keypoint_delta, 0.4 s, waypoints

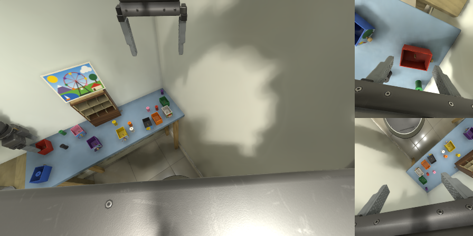R -52 157 317, 0 100 0, -100 0 -6, 110. L -749 594 227, 0 100 0, -67 0 75, 82. Base. Camera 670, 0 84 55, 100 0 0

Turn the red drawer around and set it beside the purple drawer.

R500500499 L498500503498498501500500503 B500500500
